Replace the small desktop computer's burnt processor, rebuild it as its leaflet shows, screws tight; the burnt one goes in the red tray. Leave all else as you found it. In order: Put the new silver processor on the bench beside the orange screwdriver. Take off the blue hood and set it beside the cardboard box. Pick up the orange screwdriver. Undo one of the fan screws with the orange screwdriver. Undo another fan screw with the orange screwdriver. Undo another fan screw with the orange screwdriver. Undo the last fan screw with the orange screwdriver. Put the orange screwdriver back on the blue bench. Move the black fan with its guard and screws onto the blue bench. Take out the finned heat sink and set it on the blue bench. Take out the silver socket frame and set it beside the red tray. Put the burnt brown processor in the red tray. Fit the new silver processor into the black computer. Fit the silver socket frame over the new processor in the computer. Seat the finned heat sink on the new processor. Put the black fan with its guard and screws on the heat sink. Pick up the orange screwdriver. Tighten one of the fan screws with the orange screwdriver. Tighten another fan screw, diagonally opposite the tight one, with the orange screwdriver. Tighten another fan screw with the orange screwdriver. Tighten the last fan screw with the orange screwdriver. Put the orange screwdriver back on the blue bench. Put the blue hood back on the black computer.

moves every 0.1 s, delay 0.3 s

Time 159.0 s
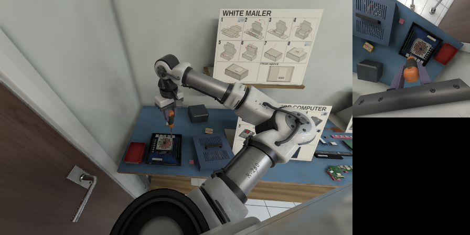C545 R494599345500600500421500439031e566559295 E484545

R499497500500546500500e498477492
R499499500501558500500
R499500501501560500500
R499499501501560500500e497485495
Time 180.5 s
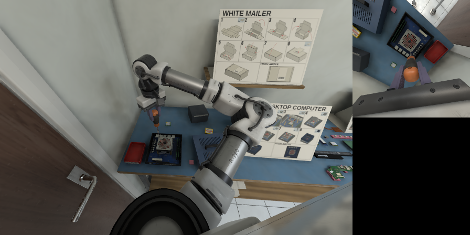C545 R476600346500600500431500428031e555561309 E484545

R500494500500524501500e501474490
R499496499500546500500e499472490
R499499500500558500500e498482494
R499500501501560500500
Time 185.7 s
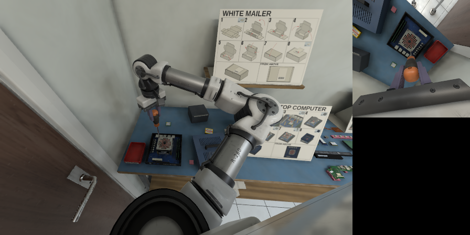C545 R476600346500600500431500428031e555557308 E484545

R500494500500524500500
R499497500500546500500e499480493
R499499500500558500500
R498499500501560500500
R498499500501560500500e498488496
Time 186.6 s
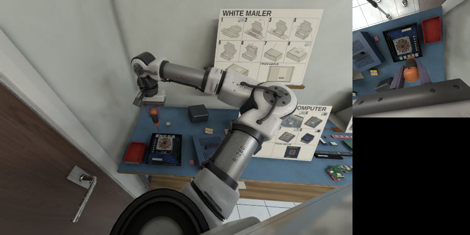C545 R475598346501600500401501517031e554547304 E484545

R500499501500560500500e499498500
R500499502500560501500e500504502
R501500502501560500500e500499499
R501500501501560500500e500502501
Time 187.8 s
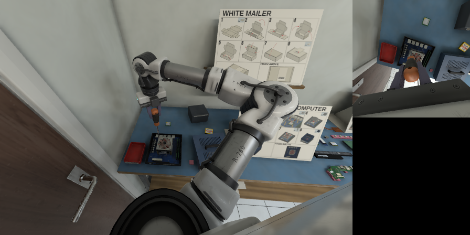C545 R476598347500600500593500536031e554547304 E484545

R501500499501556500500e501497498
R501504499500536500500
R500507500500510500500
R500505501500478500500
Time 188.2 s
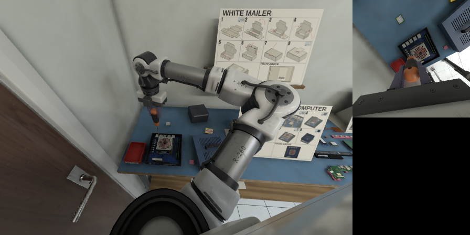C545 R476598347500600500588500452031e555546303 E484545

R499502501500454500500
R499502501500442500500e501517507
R499502501500440500500
R499502501499439500500
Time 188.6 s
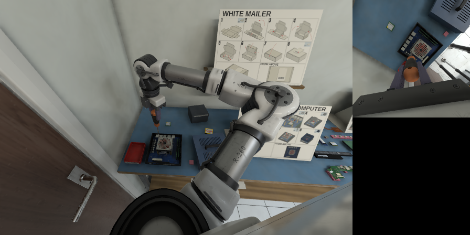C545 R476600347500600500578500437031e555547304 E484545

R499502501499439500500
R498502500499439500500e500507503
R498502500500439500500e500502501
R499502499500439500500e500501500
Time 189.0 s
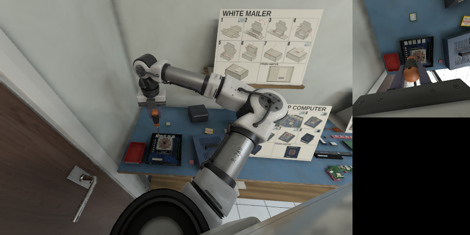C545 R476600347500600500599500515031e555554307 E484545

R499502499499439500500e501502500
R499502499499439500500e500504501
R499502499499439500500e501499499
R499501499499439500500
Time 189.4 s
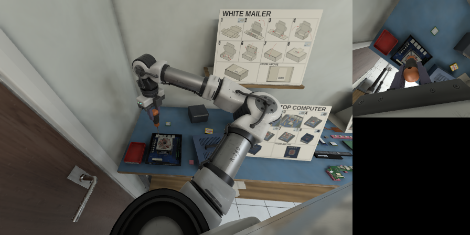C545 R475600347500600500552500585031e555556308 E484545

R500502499499439500500e502498498
R500501499499439500500e501500499
R500502498499440500500e502499498
R500502499499440500500e502501499
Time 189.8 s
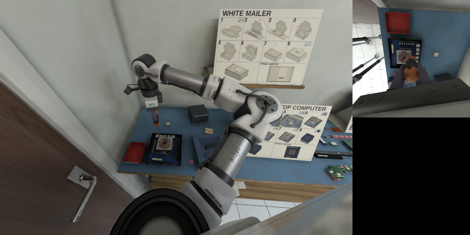C545 R475599347500600500469500595031e555557308 E484545

R501502499499439500500e501503500
R501502499499439500500e502502499
R501502499499440500500e501504500
R501502500499440500500e501498498
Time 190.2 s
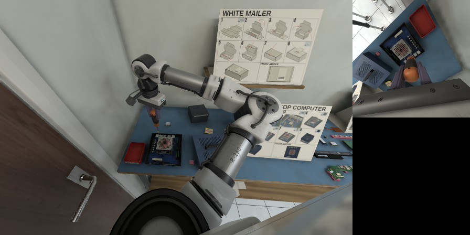C545 R475599346500600500407500538031e555556308 E484545

R501502500499443500500
R501502500499463500500e501504501
hold
hold
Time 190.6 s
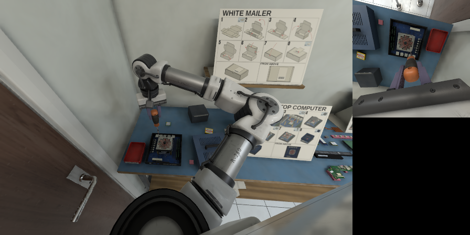C545 R476599346500600501411500454031e555556307 E484545

hold
R500498500
R500495501499503500500
R500494500500523500500
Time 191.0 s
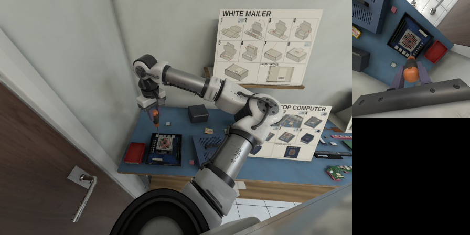C545 R476600346500600501431500428031e556557308 E484545

R499497500500546500500
R499499499500558500500
R499500500501560500500e498475490
R499500500501560500500e498482493
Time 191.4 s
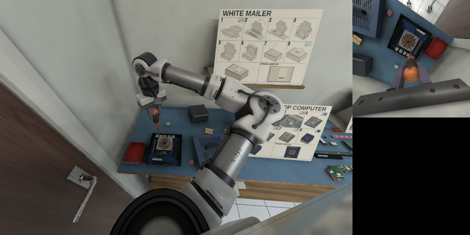C545 R476598346500600500417500445031e555556307 E484545

R498499501501560500500e498493498
R498500501500560501500e499503502
R499500501500560501500e499499500
R500499501501559500500e500502501
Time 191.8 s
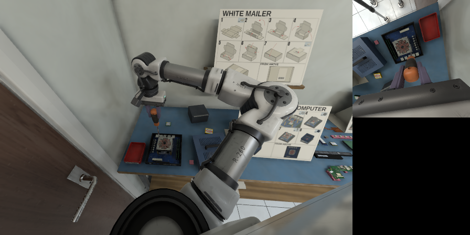C545 R475598346500600500404500528031e554547304 E484545

R500499501501560500500e499498500
R500500502501560500500e500501501
R501500502500560500500e499497499
R500500501500560500500e500502501
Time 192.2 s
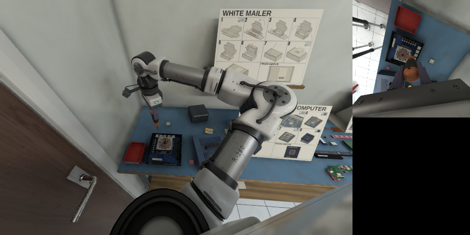C545 R475598346500600500458500591031e554547304 E484545

R501500501501560500500e500498499
R501500501501560500500e501501500
R502500500501560500500e501499498
R501499500500560500500e501504501
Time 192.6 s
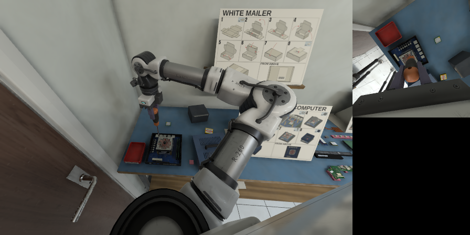C545 R475598347500600500543500590031e554547304 E484545

R501499500500560500500e500498499
R501500500501560500500e501501500
R502500499501560500500e501497497
R501500499500560500500e502502500
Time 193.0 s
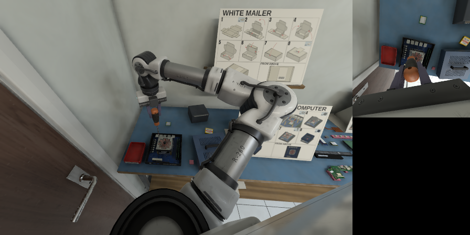C545 R476598347500600500597500526031e554547304 E484545

R501500499500556500500e500498499
R500504500500536500500
R500507500500510500500
R500505500500478500500
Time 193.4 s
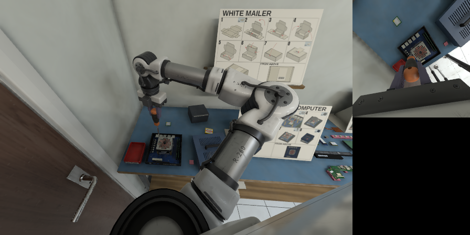C545 R476598347500600500583500444031e555547304 E484545

R500502501500454500500
R499502501500442500500e501516507
R499502501499440500500
R498502501500439500500
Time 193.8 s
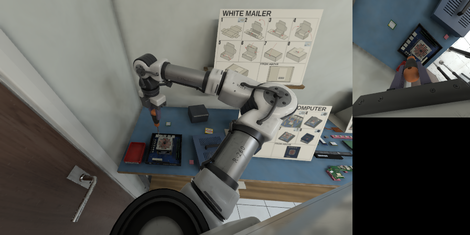C545 R476599347500600500583500444031e555548304 E484545

R499502501499439500500
R499502500499439501500e500506502
R499502500500439501500
R498502499500439500500e500498499
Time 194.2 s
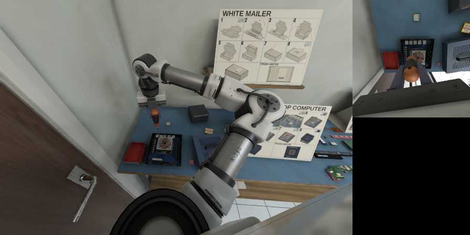C545 R476599347501600500597499526031e555554307 E484545

R498502499499439500500e500499500
R499502499499439500500e501499499
R499502499499439500500e502501499
R500502499499439500500e501505501
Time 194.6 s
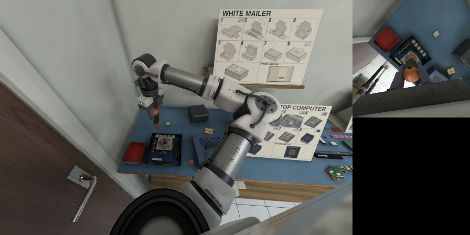C545 R475599347501600500543500590031e554556308 E484545

R500502499499439500500e501500499
R500502499499439500500
R500502498499439500500e502499498
R501502499499438500500e502501499
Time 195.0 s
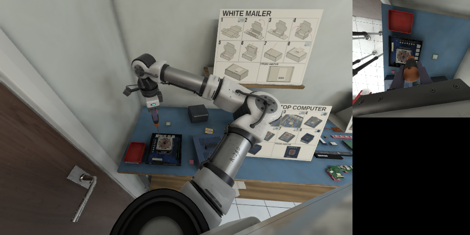C545 R475599347500600500459500591031e554556308 E484545

R501502499499438500500e502499498
R501502499499439500500e501501499
R501502500499439500500e501503500
R502502500499439500500e501501499
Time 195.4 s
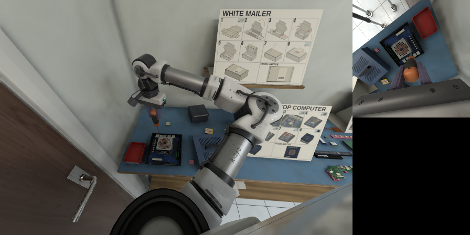C545 R475599346500600500404500527031e555556308 E484545

R502502500499443500500
R501502500500463500500
hold
hold
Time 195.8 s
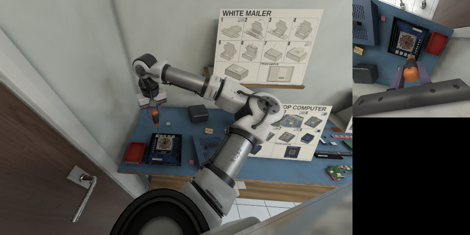C545 R476599346500600500416500445031e555556307 E484545

hold
R500498500
R500495500500503500500
R500495500500523500500e499486496
R499497499500546500500e499479493
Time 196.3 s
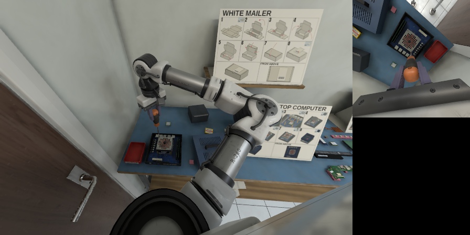C545 R476599346500600500430500428031e555558308 E484545

R499499499500558500500
R499499500501559500500
R499500501501559500500e498484494
R498500501501560501500e498492498
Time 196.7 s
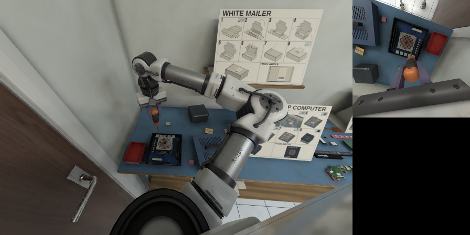C545 R476598346500600500407500464031e555553306 E484545

R498500501500560501500e499498500
R499500501500560501500e499499500
R500500501500560500500e500500500
R500499501501560500500e499499500
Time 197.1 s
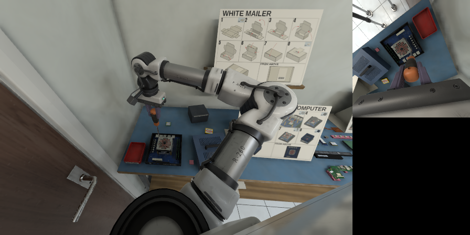C545 R475598346500600500412500548031e554547304 E484545

R500499501501560500500e499499500
R500499501501560500500e500499500
R501500501500560500500e500504502
R501500501500560500500e500500500
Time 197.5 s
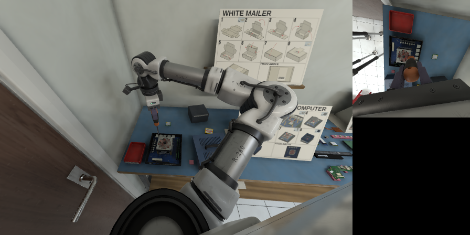C545 R475598346500600500479500598031e554546304 E484545

R501500501500560500500e501502500
R501499501501560500500e501497498
R501500500501560500500e501501500
R502500500501560500500e501497498
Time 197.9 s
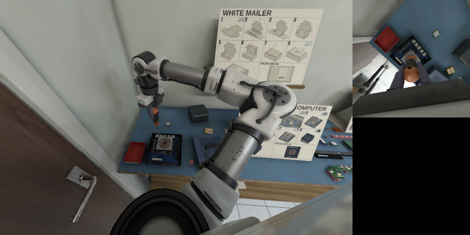C545 R475598347500600500561500579031e554547304 E484545

R501500500500560500500e501501500
R501500499500560500500e500497498
R501500499500560500500e501501499
R501500499501556500500e501499498
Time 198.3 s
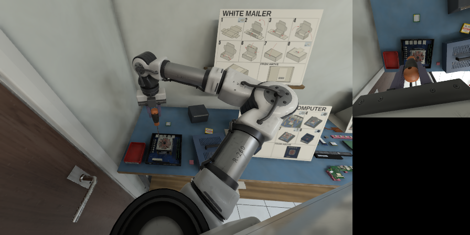C545 R476598347500600500600500505031e554547304 E484545

R501503500500536500500
R501506500500510500500
R500505501500478500500
R499503501500454500500
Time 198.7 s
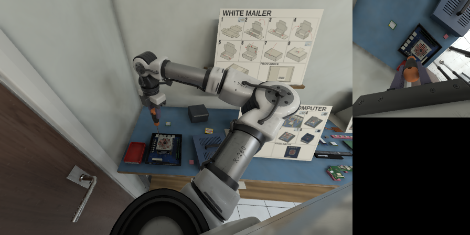C545 R476598347500600500572500431031e555546303 E484545

R499502501500442500500e500516508
R499502501499440500500
R499502500499439500500
R498502500500439500500
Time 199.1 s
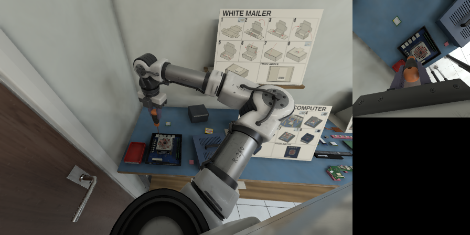C545 R476599347500600500593500462031e555549305 E484545

R499502500499439500500e500506502
R499502500499439500500
R499502499499439500500e500498499
R499502499499439500500e500499500
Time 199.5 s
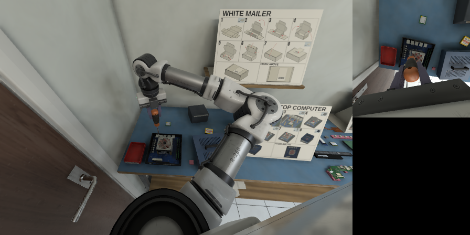C545 R476599347500600500589500546031e555556308 E484545

R499502499499439500500e500499500
R499502498499439500500e500500500
R499502498499439500500e500504501
R500502498499439500500e501500499
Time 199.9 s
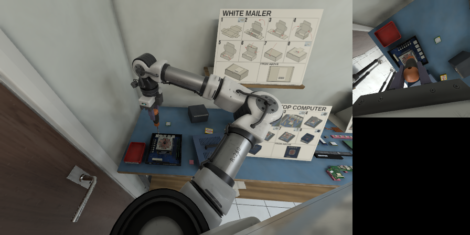C545 R475599347500600500523500597031e555556308 E484545

R500502499499439500500
R501502499499439500500e501499499
R501502499499439500500e501500499
R501502499499439500500e501498498
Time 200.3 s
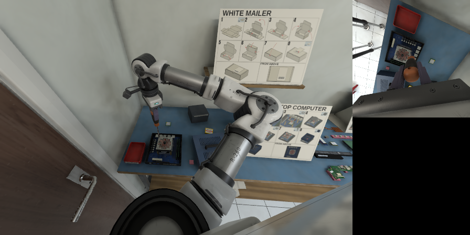C545 R475599346500600500440500580031e555556308 E484545

R501502499499439499500e500501500
R501502499499439499500e501498499
R501502500499439500500e501499499
R502502500499443500500
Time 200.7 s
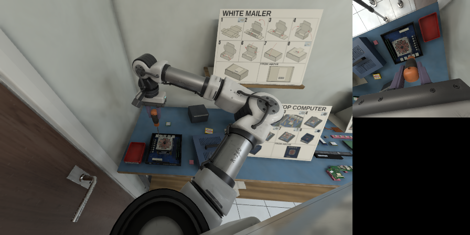C545 R476599346500600500400500506031e555556308 E484545

R501502500499463500500
R500502500500485500500
hold
hold
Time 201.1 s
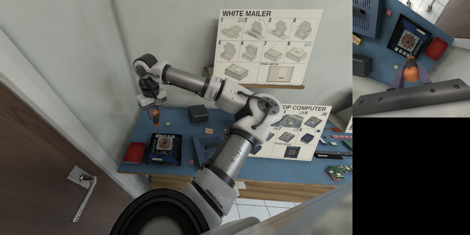C545 R476599346500600500427500432031e556557307 E484545

R500498500
R500495500500503500500
R500495500500522500500
R499497500500542500500
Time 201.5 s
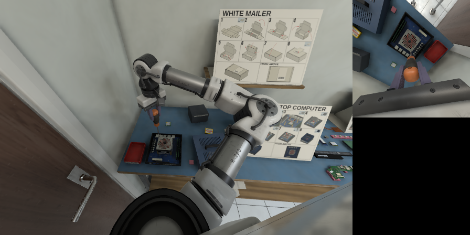C545 R476599346500600500431500428031e556558308 E484545

R499499500500553500500
R499500500500555500500e498476491
R499500500500555500500
R499499500501555500500e498487495
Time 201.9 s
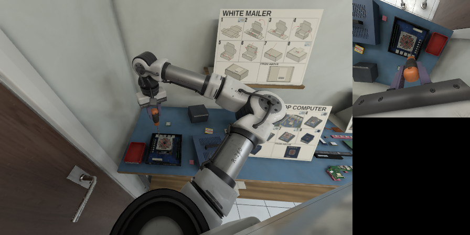C545 R476598346500600500408500461031e555555307 E484545

R499499501501555500500e499496499
R499500501501555500500e500501501
R499500501500555501500e500500500
R499500501501555501500e500502501
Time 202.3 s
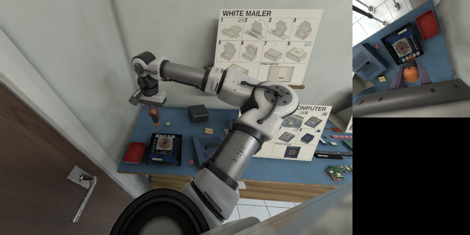C545 R476597346500600500408500539031e554546304 E484545

R500499501501555500500e500500500
R500499501500555500500e499502502
R501500501500555500500e500502501
R501500501500555500500e500498499
